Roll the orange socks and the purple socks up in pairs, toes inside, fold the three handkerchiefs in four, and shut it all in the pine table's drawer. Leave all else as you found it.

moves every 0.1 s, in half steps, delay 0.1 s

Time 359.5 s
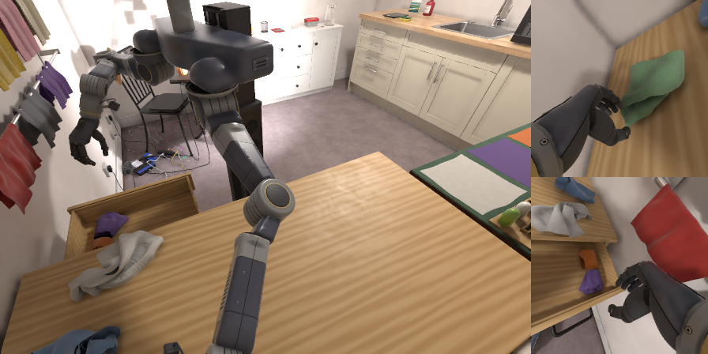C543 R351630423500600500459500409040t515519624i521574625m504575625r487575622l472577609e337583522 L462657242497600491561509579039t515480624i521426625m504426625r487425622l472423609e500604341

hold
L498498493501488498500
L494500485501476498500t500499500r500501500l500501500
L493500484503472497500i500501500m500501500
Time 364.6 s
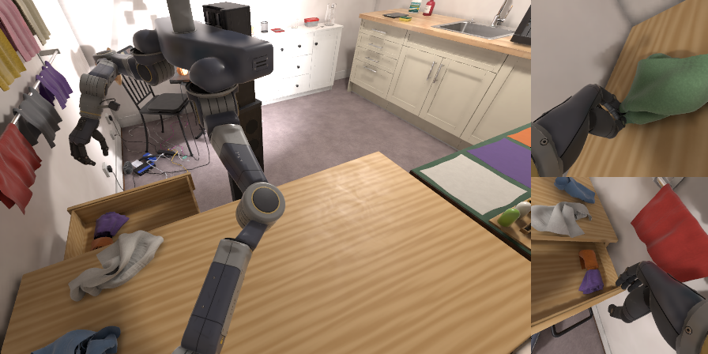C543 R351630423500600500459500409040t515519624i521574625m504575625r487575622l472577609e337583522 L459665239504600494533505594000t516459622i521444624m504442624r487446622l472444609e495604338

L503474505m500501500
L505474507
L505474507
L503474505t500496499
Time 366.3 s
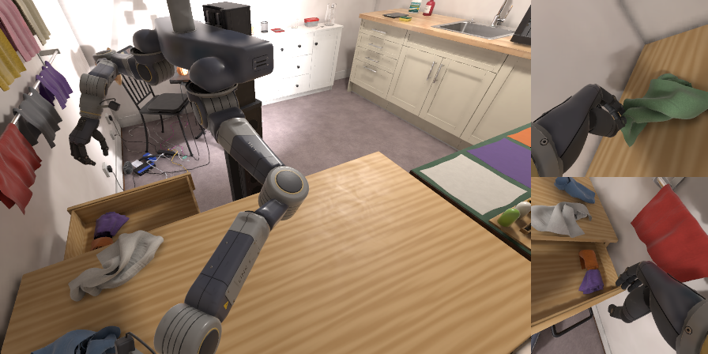C543 R351630423500600500459500409040t515519624i521574625m504575625r487575622l472577609e337583522 L461643244501599486529513595000t516458623i521445625m504445624r487448622l472446609e509597343

L508442528486496504500
L510444529486496504500e533490525
L510444532489496504500l500501500
L511446533489496504500
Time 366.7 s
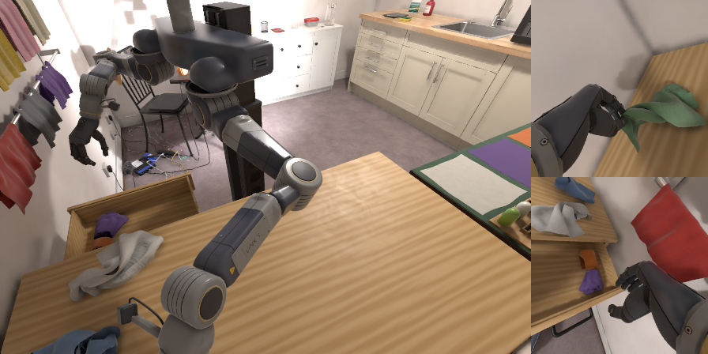C543 R351630423500600500459500409040t515519624i521574625m504575625r487575622l472577609e337583522 L462631249498597476526524594000t516459623i521445625m504446624r487449622l472446609e517595349

L513448534489496504500
L513448534489494504500
L515448536489494504500
L513450537489496504500e526496532
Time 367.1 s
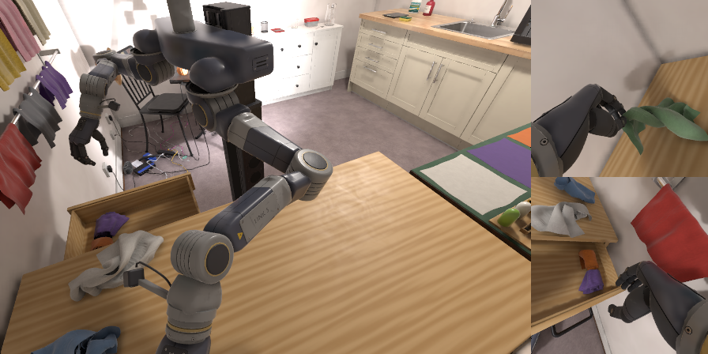C543 R351630423500600500459500409040t515519624i521574625m504575625r487575622l472577609e337583522 L465619256497595468521532592000t516459623i521445625m504446624r487449622l472447609e523595355

L516450540489496504500e526492532
L519450539487496503500e524496533
L521452544487496503500e514518533
L524452546489496501500e493570530
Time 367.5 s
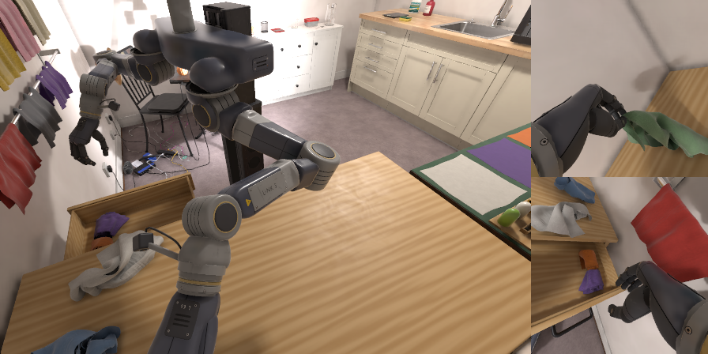C543 R351630423500600500459500409040t515519624i521574625m504575625r487575622l472577609e337583522 L468608263496591459517541589000t516459623i521445625m504446624r487449622l472447609e528594362

L530454548490496502500e471598522
L534456552490494502500e462596520
L538456555489494501500e461582519
L542456559489496501500e461568519
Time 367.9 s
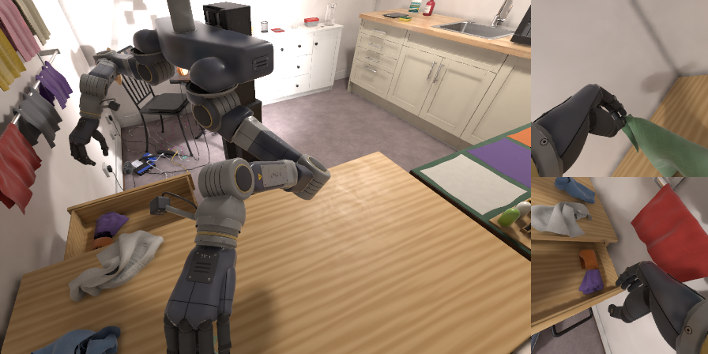C543 R351630423500600500459500409040t515519624i521574625m504575625r487575622l472577609e337583522 L475598273496587451513549586000t516459623i521445625m504446624r487449622l472447609e524612368

L545458561489496501500e463558516
L547458565490494502500e466548513
L549460567490494502500e468538510
L550460568489496501500e472530508
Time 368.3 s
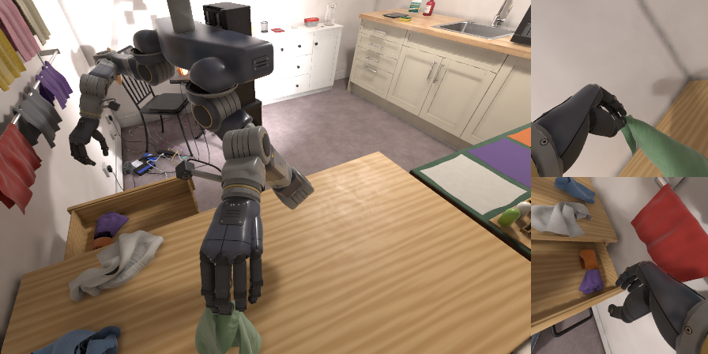C543 R351630423500600500459500409040t515519624i521574625m504575625r487575622l472577609e337583522 L485588286497582443509557582000t516458623i521445625m504446624r487449622l472447609e516625373

L553460571489496501500e478522505
L556460573490496502500e483514499
L559460573490496502500e488508495
L561462574489496501500e494502492
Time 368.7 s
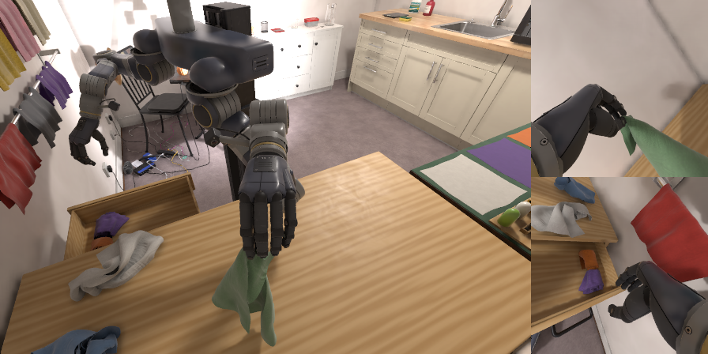C543 R351630423500600500459500409040t515519624i521574625m504575625r487575622l472577609e337583522 L496579301498577436505564577000t516458623i521445625m504446624r487449622l472447609e511630374

L562462578489496501500e499496489
L558466574490498502500e506488484
L537478546e506488487
L513492516499500502500
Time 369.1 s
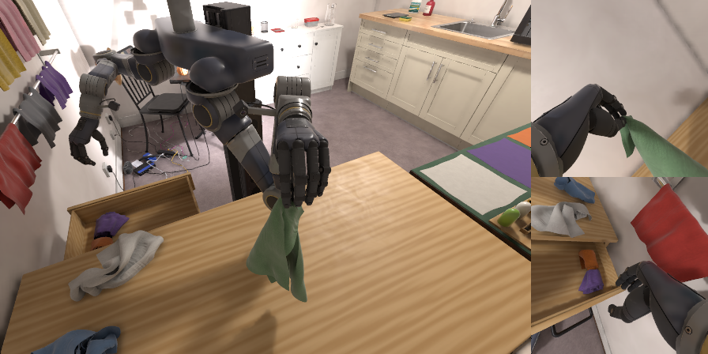C543 R351630423500600500459500409040t515519624i521574625m504575625r487575622l472577609e337583522 L510571317499571430501570571000t516458623i521445625m504446624r487449622l472447609e510630372

L502498501500500500500
hold
hold
L499498502
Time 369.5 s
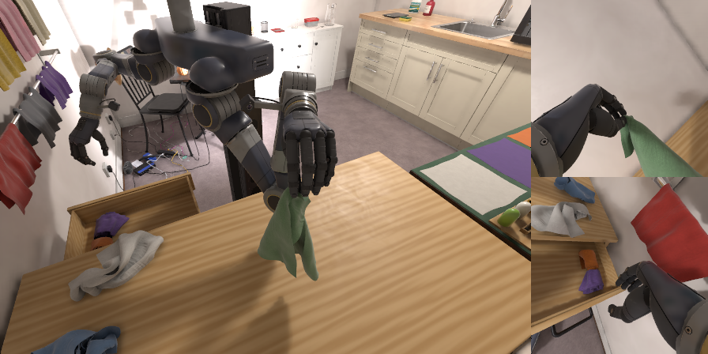C543 R351630423500600500459500409040t515519624i521574625m504575625r487575622l472577609e337583522 L511570319499571429501571571000t516458623i521445625m504446624r487449622l472447609e511629372

B500500501
L497500500
L496500499500502500500 B500500502
L494498498 B500500503
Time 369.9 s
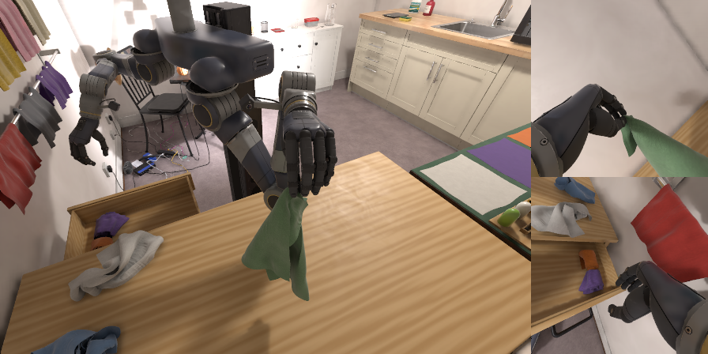C543 R351630423500600500459500409040t515519624i521574625m504575625r487575622l472577609e337583522 L511570319499571429501571571000t516458623i521445625m504446624r487449622l472447609e511629371

L494498498 B499501504
L493500499500502500500 B499501505
L491500498 B499500506
L488500495500502500500 B499500506
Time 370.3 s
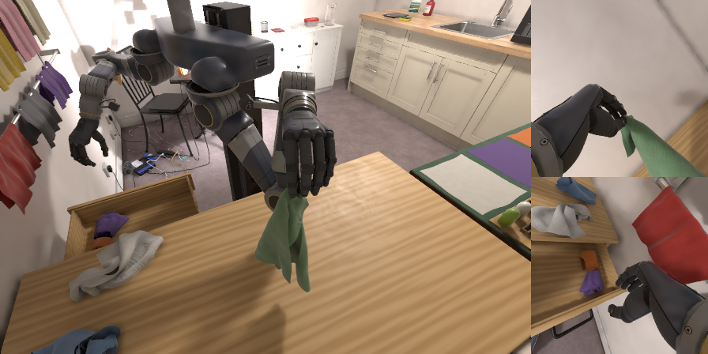C543 R352630422500600500460500408040t515519624i521574625m504575625r487575622l472577609e336583521 L511570318499571429501571571000t516458623i521445625m504446624r487449622l472447609e512629372

L484498497500504500500 B499501506
L484498497 B499501507
L484500494499504501500 B499501509
L483500492 B499501509
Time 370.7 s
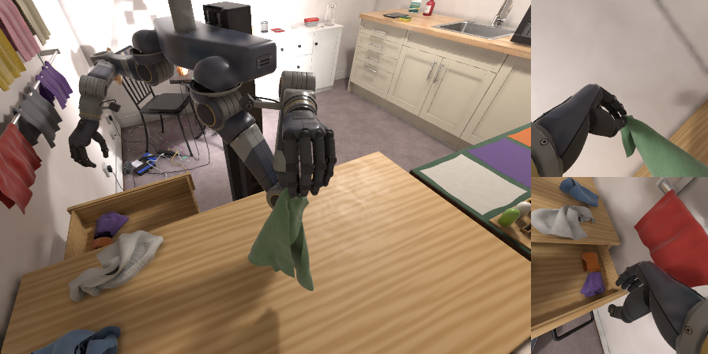C543 R353630420500600500462500408040t515519624i521574625m504575625r487575622l472577609e335583519 L511570319499571430501570571000t516458623i521445625m504446624r487449622l472447609e513629372

L481498494500504500500 B499501510
L479498494500504500500 B499500510
L476500494500504500500 B499501511
L474500492500506500500 B498501512
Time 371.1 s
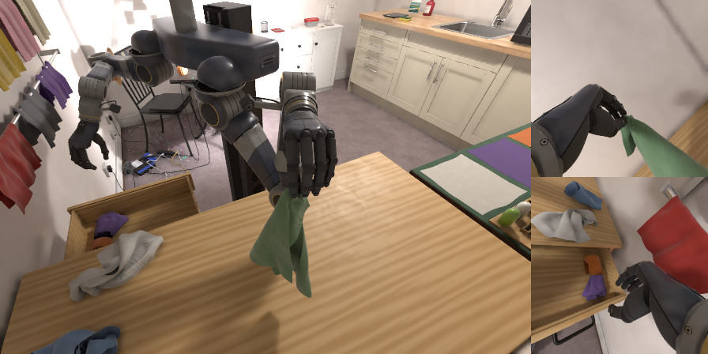C543 R354630417500600500465500406040t515519624i521574625m504575625r487575622l472577609e334583515 L511570318499571429501571571000t516458623i521445625m504446624r487449622l472447609e515629372

L474498489500506500500 B498501512
L476498490500506500500 B498501513
L472498491500506500500 B498501514
L469500488500506500500 B498501514
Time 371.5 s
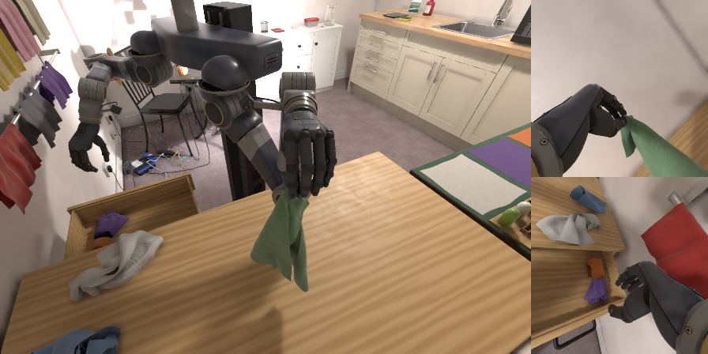C543 R357630414500600500468500405040t515519624i521574625m504575625r487575622l472577609e333583511 L511570318499571429502571571000t516458623i521445625m504446624r487449622l472447609e517629373

L468498489499506501500 B498501514
L465498489499506501500 B498502516
L465500489500506500500 B498502517
L467500487500506500500 B498501517
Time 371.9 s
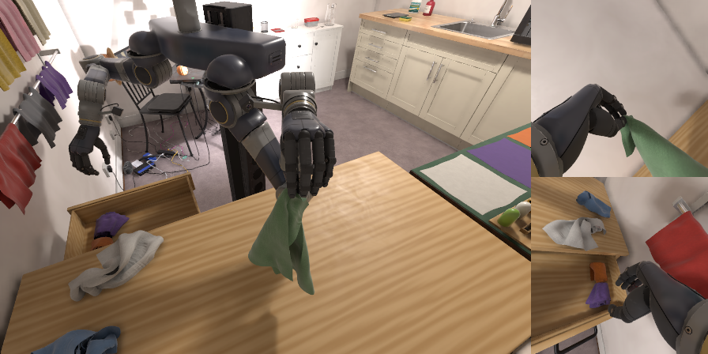C543 R360630410500600500472500404040t515519624i521574625m504575625r487575622l472577609e331583506 L511570318498571429501571571000t516458623i521445625m504446624r487449622l472447609e520629373

L464498486500508500500 B498501517
L461498488500508500500e497498490 B498502517
L459498487500508500500 B497502518
L460500486500506500500 B497501519
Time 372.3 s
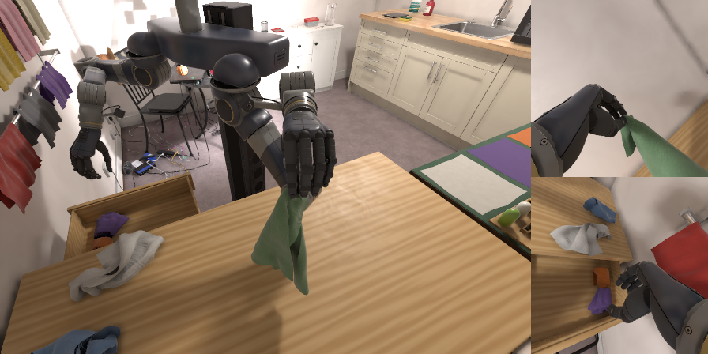C543 R363630405500600500478500403040t515519624i521574625m504575625r487575622l472577609e330583499 L511570318498571430502571571000t516458623i521445625m504446624r487449622l472447609e524629374

L461498485497508500500 B497501519
L458498487498508501500 B498502520
L457500485500508500500 B498502520
L456500482500508500500 B497502521
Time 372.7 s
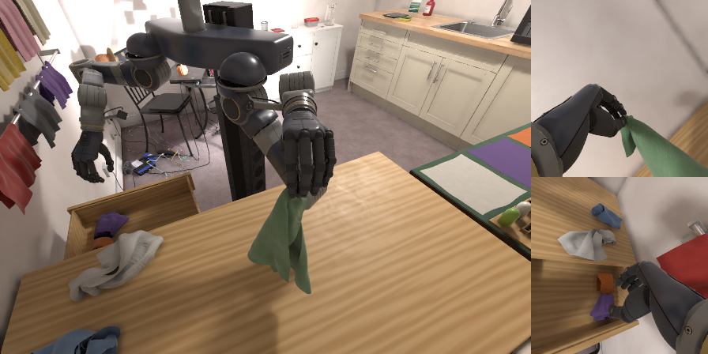C543 R368630400500600500483500401040t515519624i521574625m504575625r487575622l472577609e329583493 L511570318498571429501571570000t516458623i521445625m504446624r487449622l472447609e528628376

L454498483500510500500 B497502521
L454498485500510500500 B497502522
L454498484500508500500 B497502522
L450498484500508500500 B497502522
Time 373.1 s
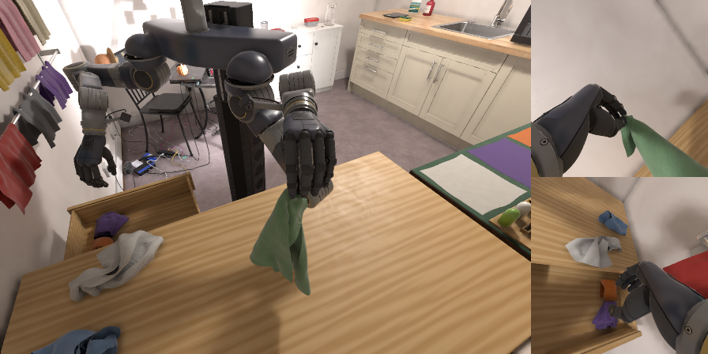C543 R373630395500600500490500401040t515519624i521574625m504575625r487575622l472577609e328583485 L511571318498571429502571571000t516458623i521445625m504446624r487449622l472447609e532627377

L450498483498510501500e490494483 B497502522
L451498482498510501500e491496484 B497502523
L449500482500510500500 B497502523
L448500482500510500500 B497502523
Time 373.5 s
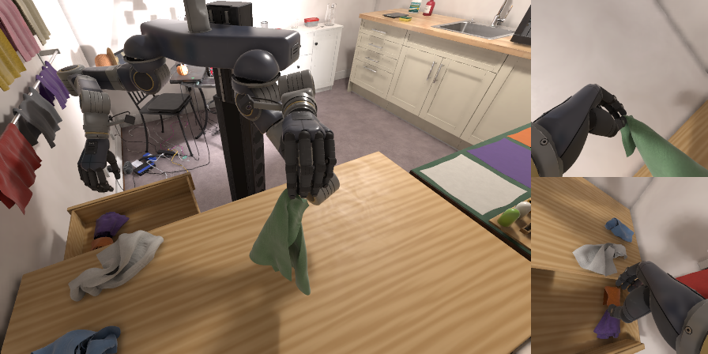C543 R379630390500600500497500400040t515519624i521574625m504575625r487575622l472577609e328583477 L511570318498571429501571571000t516458623i521445625m504446624r487449622l472447609e537626378

L448500481500510500500 B497502524
L449498482500510500500 B497502524
L448498482498510501500 B497502524
L446498482498510501500 B496502524
